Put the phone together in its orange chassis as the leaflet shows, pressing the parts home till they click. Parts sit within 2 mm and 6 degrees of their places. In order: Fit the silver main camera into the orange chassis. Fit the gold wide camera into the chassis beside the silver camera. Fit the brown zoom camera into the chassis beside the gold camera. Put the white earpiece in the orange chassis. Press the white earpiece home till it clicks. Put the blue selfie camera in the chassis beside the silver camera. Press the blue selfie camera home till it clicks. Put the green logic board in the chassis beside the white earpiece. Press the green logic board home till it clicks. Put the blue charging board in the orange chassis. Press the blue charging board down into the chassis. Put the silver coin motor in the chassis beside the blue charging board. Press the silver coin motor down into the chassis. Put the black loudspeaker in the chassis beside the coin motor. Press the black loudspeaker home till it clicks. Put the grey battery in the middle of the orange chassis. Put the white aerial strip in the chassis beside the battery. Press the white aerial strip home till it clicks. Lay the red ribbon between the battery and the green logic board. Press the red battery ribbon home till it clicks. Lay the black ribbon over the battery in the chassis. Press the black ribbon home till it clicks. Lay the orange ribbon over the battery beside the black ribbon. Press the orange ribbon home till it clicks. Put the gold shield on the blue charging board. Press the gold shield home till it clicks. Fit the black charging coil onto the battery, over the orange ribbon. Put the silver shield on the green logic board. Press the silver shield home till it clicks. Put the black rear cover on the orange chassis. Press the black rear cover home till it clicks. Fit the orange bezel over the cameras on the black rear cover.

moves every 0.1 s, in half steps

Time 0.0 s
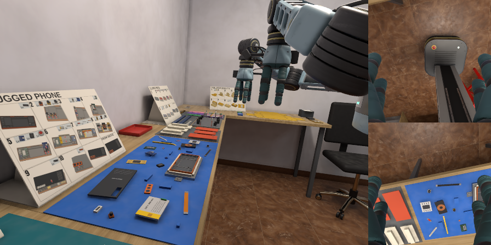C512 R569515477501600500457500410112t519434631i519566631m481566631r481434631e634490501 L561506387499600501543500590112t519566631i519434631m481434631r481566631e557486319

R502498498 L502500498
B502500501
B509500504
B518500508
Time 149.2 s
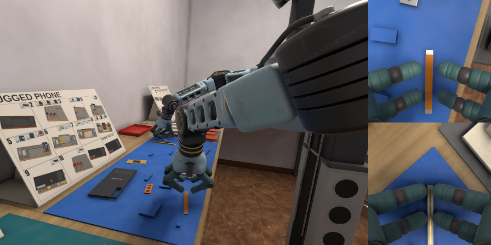C512 R473578518477593530580501559005t519490609i519511609m481511609r481489609e553497525 L508571377501595531600500497015t519515609i519485609m481484609r481516609e536494294

Rt500505500i500495500m500495500r500505500
Rt500505500i500495500m500495500r500505500
Rt500501499i500498499m500499499r500501499
R502494500t500501497i500497496m500497497r500503497
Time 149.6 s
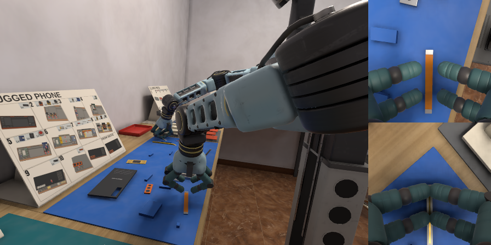C512 R473578518477593530580501559000t519494610i519507610m481507609r481493609e553497525 L508571377501595531600500497015t519515609i519485609m481484609r481516609e536494294

R502488500t500501497i500497496
R502476500t500504498i500495497m500496498r500504498
R502468500m500495498r500505498
R502464500i500495497m500495497r500505497
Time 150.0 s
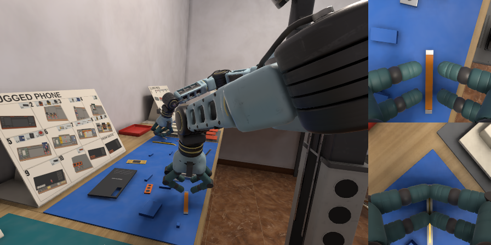C512 R473575518477593530580501559000t519494609i519506609m481507609r481493609e553496526 L508571377501595531600500497015t519515609i519485609m481484609r481516609e536494294

R500466500t500504497i500494496m500494496r500506496
R500476500
Rt500504497i500493495m500493495r500507495
Rt500505497
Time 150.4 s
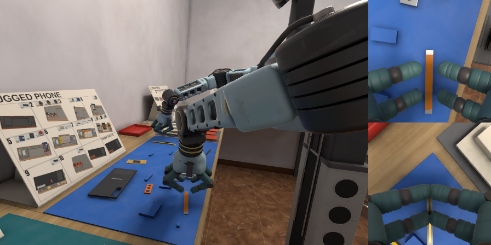C512 R473572518477593530580501559000t519495609i519506609m481507609r481493609e554494526 L508571377501595531600500497015t519515609i519485609m481484609r481516609e536494294

Rt500505496i500492494m500492494r500508494
Rm500491493r500509493
Rt500505496i500491493
Rt500506496m500490492r500510492
Ri500490493
R504498501t500506495i500490492m500489491r500511491
R504498503t500507495i500489492m500488491r500512491
Rt500507494i500489491m500488490r500512490
Ri500488490m500487489r500513489
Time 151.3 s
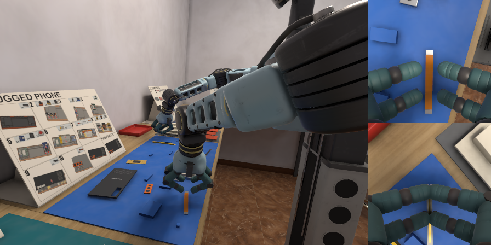C512 R473572518477593530580501559000t519495608i519505608m481507609r481493609e554494526 L508571377501595531600500497015t519515609i519485609m481484609r481516609e536494294

Rt500508494
Rt500508493i500487489m500486488r500514488
hold
Rt500509493i500486488m500485487r500515487
R504494489500504500500t500509493
R510488469500510500500t500509492i500486487m500484486r500516486
R519480443500518500500i500485487m500484485r500516485
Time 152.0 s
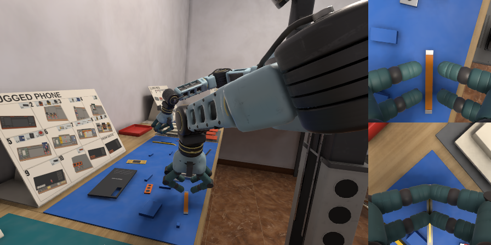C512 R473571516478593531582501557000t519495608i519505608m481507609r481493609e554494526 L508571377501595531600500497015t519515609i519485609m481484609r481516609e536494294

R529476414500526500500t500510492i500485486
R535476391500534500500i500484486m500483484r500517484
R541480373500538500500t500510491i500484485m500483483r500517483
R544484366500542500500t500511491m500482483r500518483
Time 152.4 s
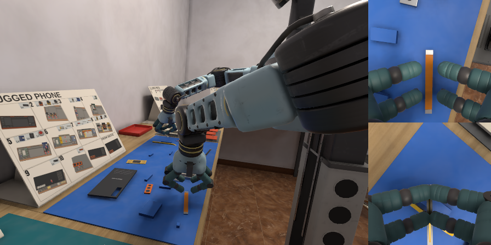C512 R479567500483592534591501542000t519495608i519505608m481507609r481493609e550493524 L508571377501595531600500497015t519515609i519485609m481484609r481516609e536494294

R547488360500542500500t500511490i500483484m500482482r500518482
R549492361500542498500e440504442
R550496359500542498500
R548498358500542498500
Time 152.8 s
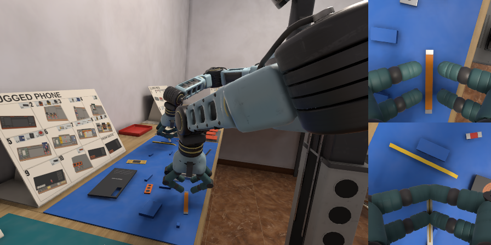C512 R485566482490592537597501523000t519496608i519505608m481507609r481493609e542494516 L508571377501595531600500497015t519515609i519485609m481484609r481516609e536494294

R548502358500542498500
R548504358498542500500
R547508360498544500500
R546510366498542500500
